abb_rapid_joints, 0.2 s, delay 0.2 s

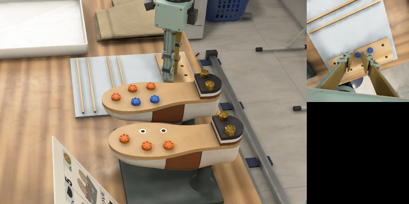R joints 38 27 124 0 29 -9, 503 -374 903, 0 0 -100, -50 -87 0, 33. Torso joints 45. Base. Camera 818 810 1737, -17 -77 -62, -98 18 5
MoveAbsJ [38.4,27.1,123.8,0.3,29.2,-8.6], vmax, fine, tool0;
g_MoveTo 33.2;
Set_torso [44.7];
Set_base [0.0,0.0,0.0];

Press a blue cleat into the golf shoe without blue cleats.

MoveAbsJ [38.4,27.2,123.9,0.3,28.9,-8.6], vmax, fine, tool0;
g_MoveTo 9.2;
Set_base [0.0,0.1,0.0];
